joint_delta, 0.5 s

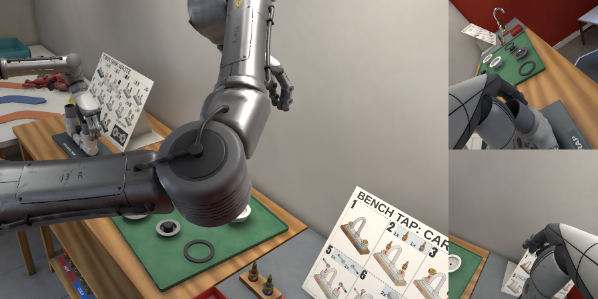R joints 88 54 -47 89 -111 95 -131, 667 -140 490, 0 0 -100, 100 0 0, 104, tips 9 -10 133, 25 112 135, 7 113 135, -11 113 131. L joints -2 76 -1 90 111 -78 -78, 438 591 108, -1 1 -100, -30 95 1, 63, tips 12 -11 134, 26 -90 136, 6 -91 135, -11 -45 65. Torso joints 847. Base. Camera 239 -785 843, 42 75 -51, 88 -46 5

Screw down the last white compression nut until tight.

R500500500499499500499500 L292549565667350847967496t500497500i500501500m500502500r500501505 B500500500
